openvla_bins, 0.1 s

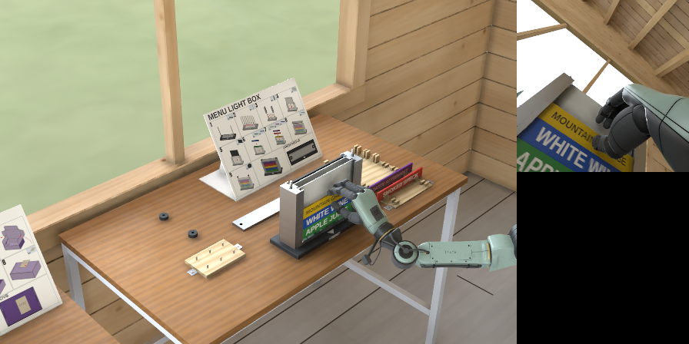R 227 79 2187, -67 -22 71, -12 -91 -40, 24, tips 19 35 149, 30 78 150, 8 78 150, -13 49 79. Base. Camera 1344, -1 -85 -52

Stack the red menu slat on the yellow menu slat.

138 123 128 121 132 123 54 128 128 128 128 128 128 128 128 128 128 128 128 128 128 128
